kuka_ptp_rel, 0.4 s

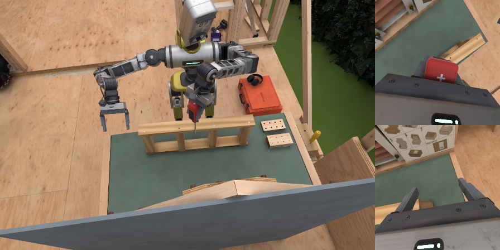R joints 49 76 -17 113 72 -83 27, 483 -399 340, 72 0 -69, 0 -100 0, 100. L joints 121 7 -82 58 108 -92 9, 513 -29 453, 27 -29 -92, -74 -68 0, 42. Torso joints 466. Base. Camera 1096 -63 1317, -52 0 -85, 7 100 -4

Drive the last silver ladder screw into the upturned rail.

R: PTP_REL {A1 -0.03, A2 -0.04, A3 -0.04, A4 0.06, A5 -0.09, A6 0.01, A7 0.06}
L: PTP_REL {A1 4.14, A2 -10.28, A3 1.38, A4 -6.82, A5 1.46, A6 -1.26, A7 4.63}
L: GRIP(20.3)
